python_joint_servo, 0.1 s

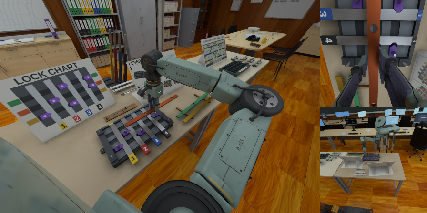R joints 23 105 -76 109 -71 97 -68, 599 251 115, 1 0 -100, 40 92 0, 22. Torso joints 621. Base. Camera 231 37 515, 65 32 -69, 44 -90 0
arm.servo_j([0.403, 1.841, -1.332, 1.900, -1.245, 1.700, -1.184])
arm.gripper.move(0.022)
torso.move(0.621)
base.move(0.000, 0.000, 0.000)

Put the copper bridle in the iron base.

arm.servo_j([0.325, 1.867, -1.320, 1.980, -1.201, 1.671, -1.025])
arm.gripper.move(0.011)
